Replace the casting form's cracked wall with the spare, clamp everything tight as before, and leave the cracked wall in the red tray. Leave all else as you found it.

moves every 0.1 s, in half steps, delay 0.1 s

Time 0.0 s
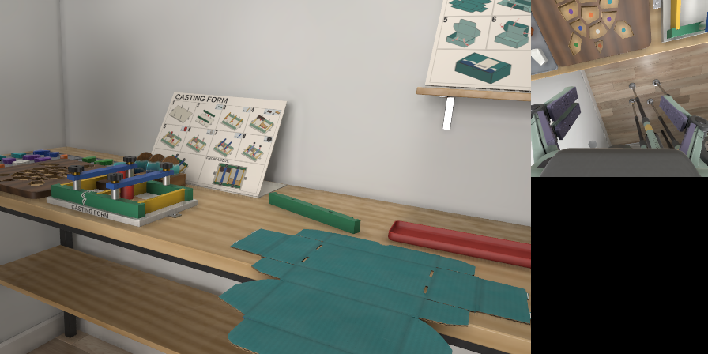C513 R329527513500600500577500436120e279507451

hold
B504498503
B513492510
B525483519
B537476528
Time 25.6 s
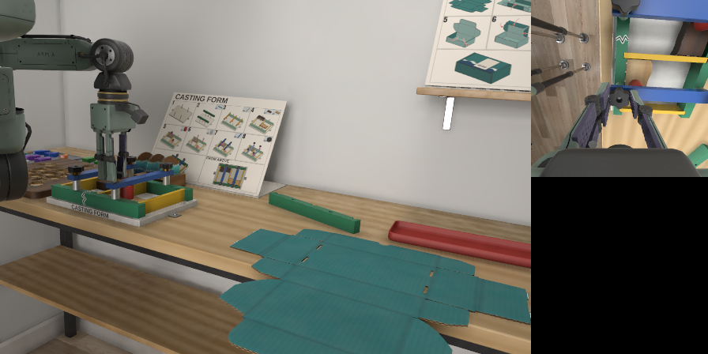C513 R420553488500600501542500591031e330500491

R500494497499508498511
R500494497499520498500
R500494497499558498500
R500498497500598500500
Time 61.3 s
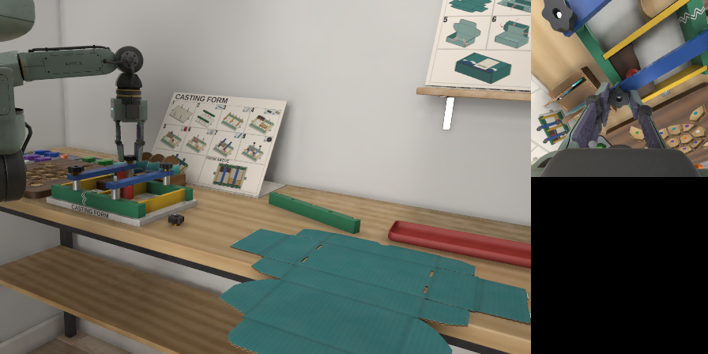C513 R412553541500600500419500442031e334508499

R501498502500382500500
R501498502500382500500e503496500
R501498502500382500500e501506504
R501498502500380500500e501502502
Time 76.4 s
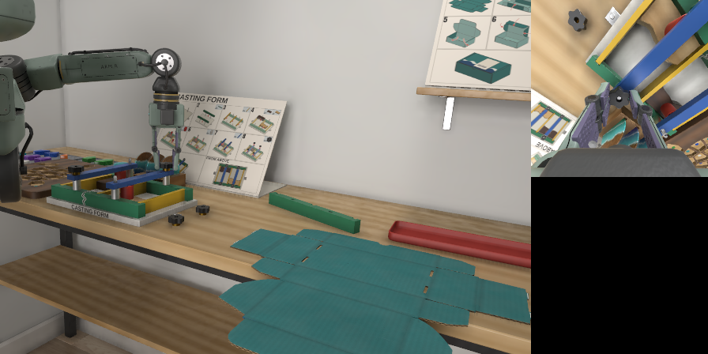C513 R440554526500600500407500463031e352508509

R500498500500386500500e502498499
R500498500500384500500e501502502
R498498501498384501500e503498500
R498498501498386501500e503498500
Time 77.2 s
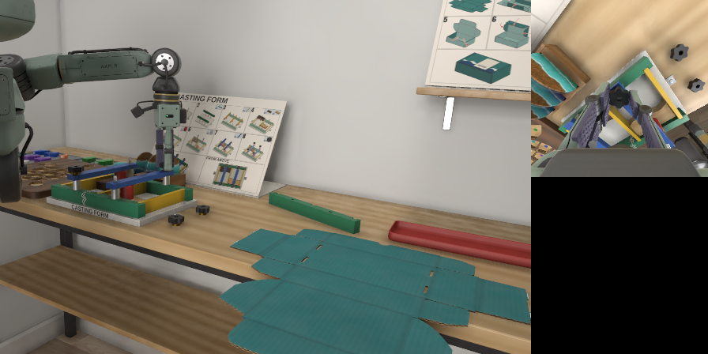C513 R440554526500600500547500412031e352508509

R498496501498384501500
R498496501498384501500e500500500
R497496500500384500500e500506503
R497496500500386500500e498504501
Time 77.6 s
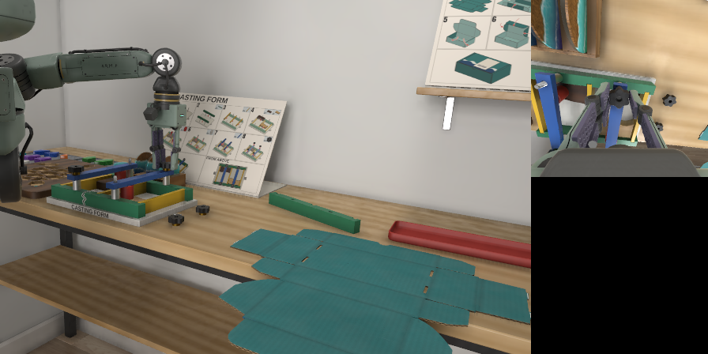C513 R440554526500600500597500476031e352507509

R497496500500386500500e499496498
R497496500500384500500e500494497
R499496498500386500500e500500500
R499496498500386500500e499498498
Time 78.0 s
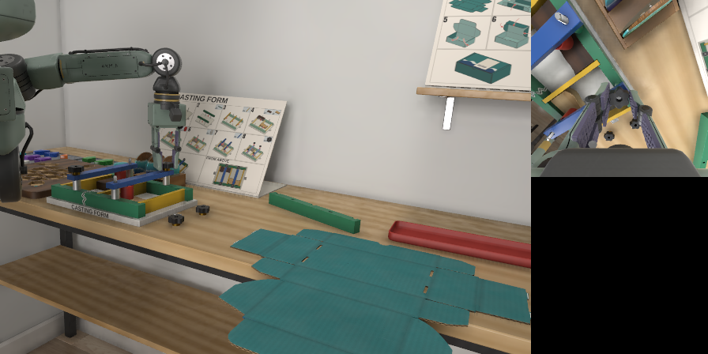C513 R440554526500600500576500565031e353508509

R499494498500386500500
R499494498500390500500e499460478
R499494498500430500500
hold
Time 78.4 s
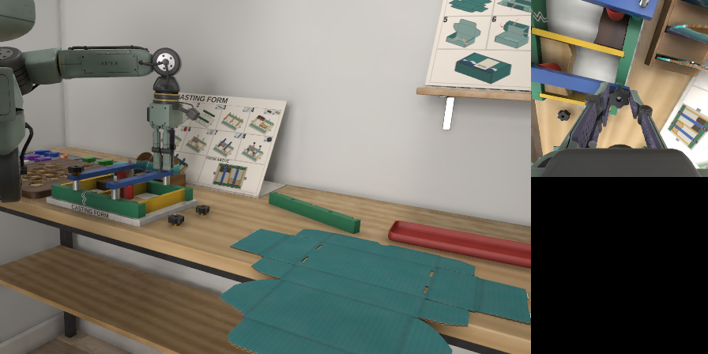C513 R440554526500600500518500598031e352504507

hold
hold
R500494500500506500511
R500494500500520500500
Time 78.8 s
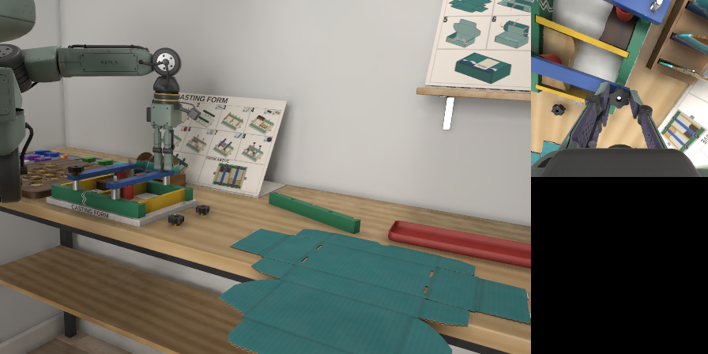C513 R440554526500600500515500599032e352502506

R500494500500558500500
R499496498500596500500e500538520
R500504500500616500500
R500504500500620500500e503544520
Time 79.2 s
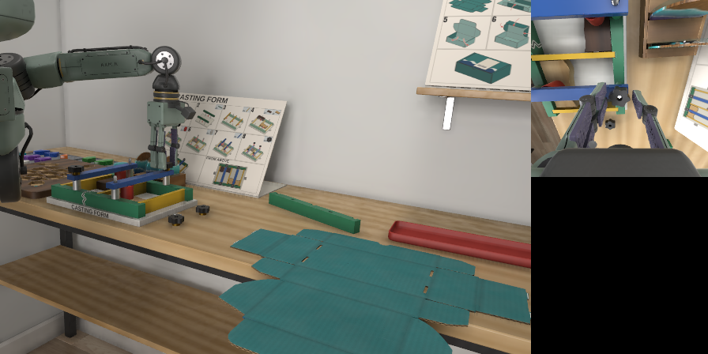C513 R440553526500600501559499581042e352507509

R502502499500622500500
R500500500500618500500e507534515
R500500500500622500500e504510505
R500500500500620500500e500500500
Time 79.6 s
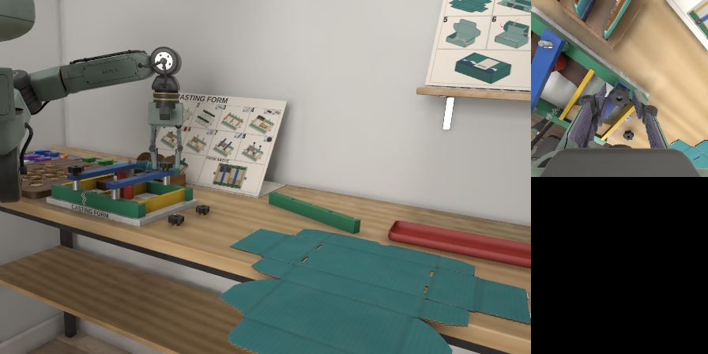C513 R440553526501600500600499505042e353516513

R500500500500618500500e502496499
R500502500500618500500e501502502
R500502500500618500500e500498500
R500500500500622500500e501502502
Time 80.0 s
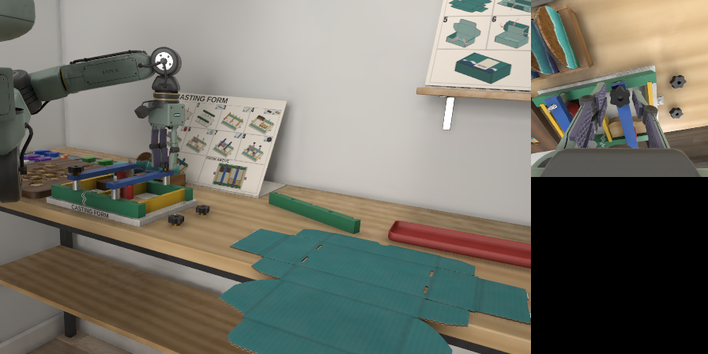C513 R440554526500600500560499420042e353516513

R500500500500620500500e502498499
R500500500500620500500e503500500
R500500500502620499500e500500500
R500500500502620499500e498504501
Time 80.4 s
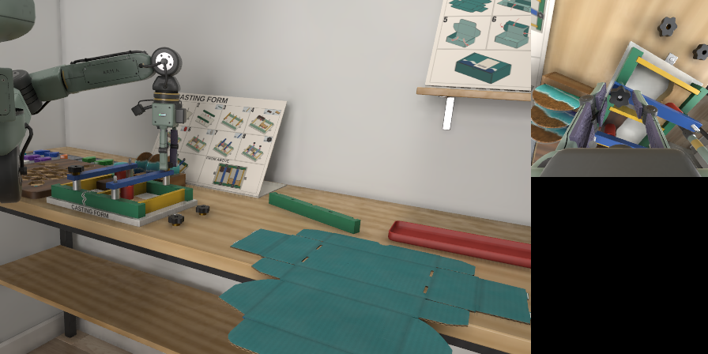C513 R440553526500600500487500401042e354516513

R499502498500620500500e500500500
R500500500500618500500e503500500
R500500500500622500500e502496499
R500500500500620500500e500500500
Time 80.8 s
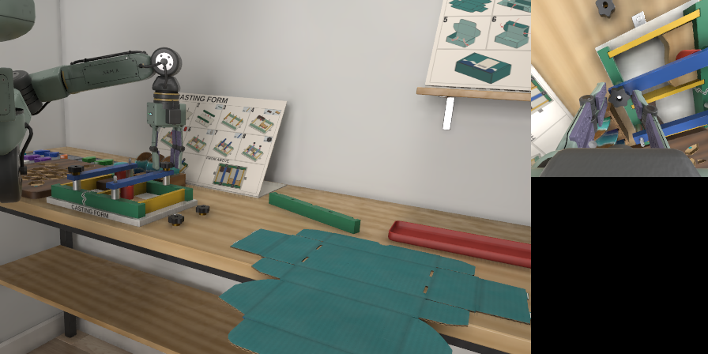C513 R440554526500600500416500446042e354516513

R500500500500622500500e499496498
R500500500500618500500e501502502
R500500500500618500500e497500500
R500502500500614500500e501510504
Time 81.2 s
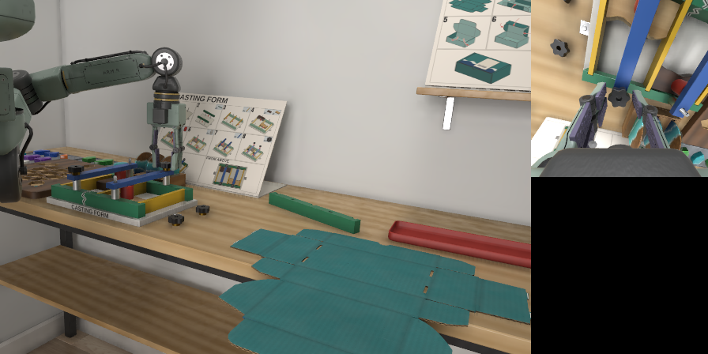C513 R440554526500600500409500541042e354516513

R500502500500572500500
R500500500500528500500
hold
hold
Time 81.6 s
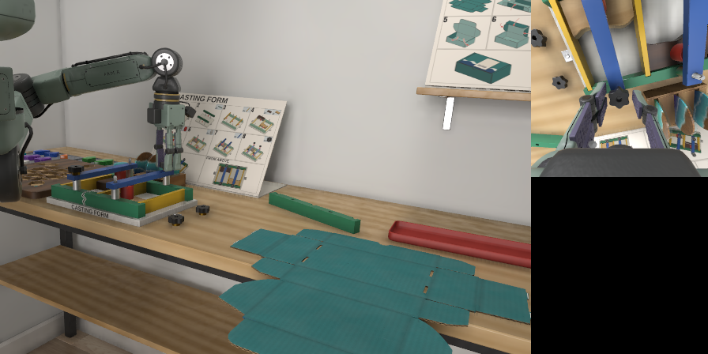C513 R440554526499600500427500568042e354518514

R500500500500492500460
R500500500500480500460
R500500500500442500460e494476489
R500500500500404500500
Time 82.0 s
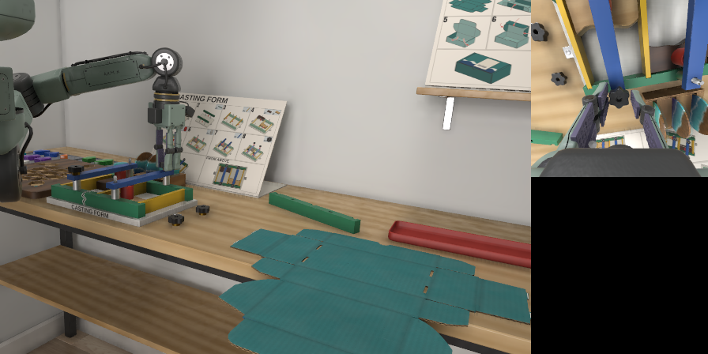C513 R440554526499600500419500559033e354518514

R500498500500386500500e491456479
R500498500500380500500
R500498500500380500500e496474488
R500498500500380500500
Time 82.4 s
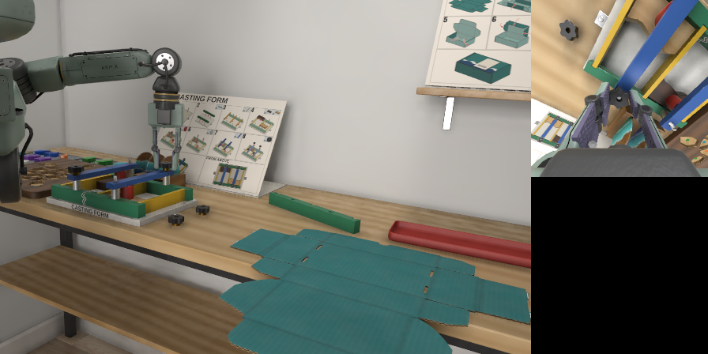C513 R440554526500600500402500481031e353509510

R500498500501378502500e500492497
R498498501501378502500
R498498501500380500500e501504502
R498498501500380500500e501502502
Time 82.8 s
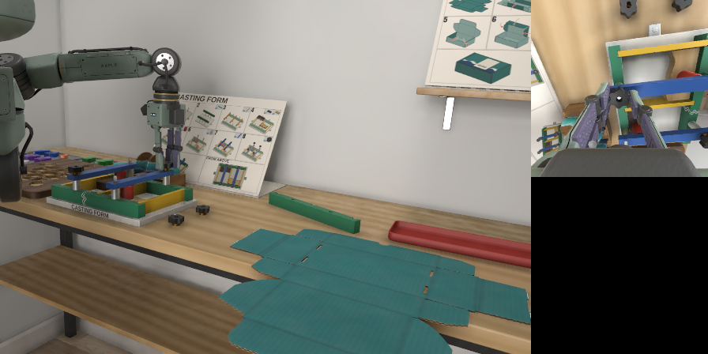C513 R440554526500600500463500407031e352507509

R498496501498380501500e501502502
R498496501498380501500e501502502
R498496501498378501500e502498499
R498496501498378501500e501502502
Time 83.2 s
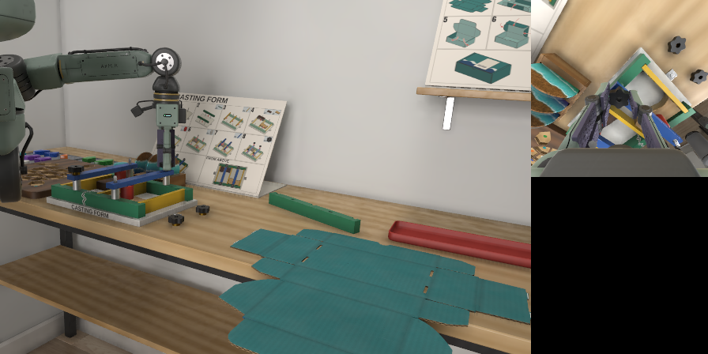C513 R440554526500600500547500412031e352507509

R498496501498378501500e500498500
R497496500498380501500e501502502
R497496500498380501500e501502502
R497496500498378501500e500500500
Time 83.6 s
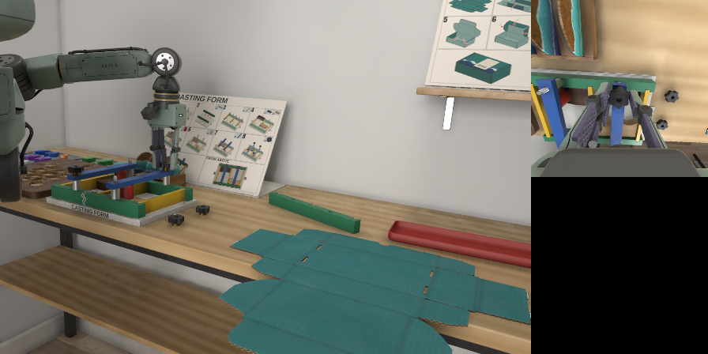C513 R440554526500600501595500469031e352507509

R497496500500380500500e500496497
R499496498500378500500e500494497
R499494498500380500500e500500500
R499494498500380500500
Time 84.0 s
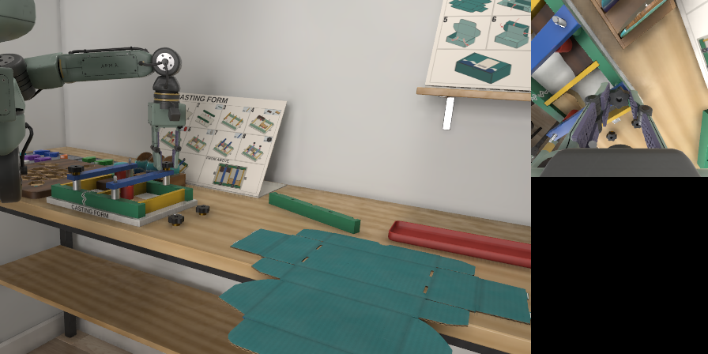C513 R440554526500600501578500563031e352507509

R499494498499382498500
R499494498499388498500e498488494
R499494498500428500500e501508504
R500494500500472500500
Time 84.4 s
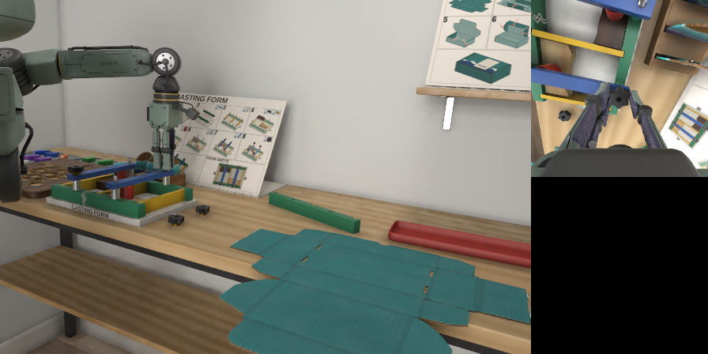C513 R440554526500600500519500598031e352504507

hold
hold
R500494500500506500511
R500494500500518500500
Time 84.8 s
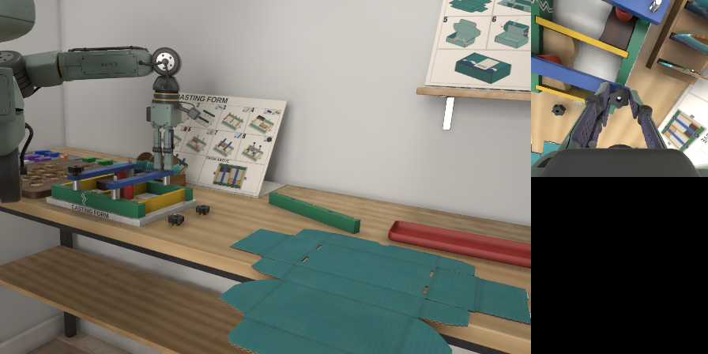C513 R440554526500600500515500599031e352506508

R500494500500558500500
R499498498500598500500
R500504500498618501500e507546522
R500504500498620501500
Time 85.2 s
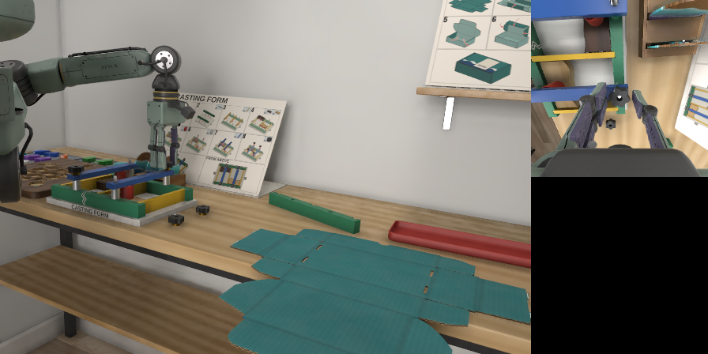C513 R440553526500600501561499579042e353511511

R502500499500620500500e503516508
R502502499500622500500e500506503
R499500498500620500500e499496498
R500502500500620500500e500502500
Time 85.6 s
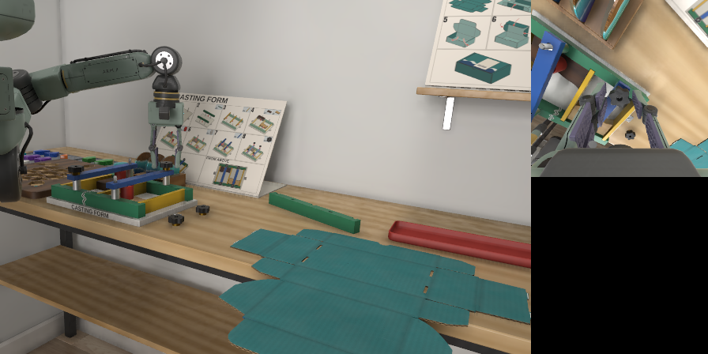C513 R440553526500600500600500493042e354516513

R500500500500624500500e498494497
R500500500500620500500e501502502
R500500500500620500500e499496498
R500502500500624500500e501506502
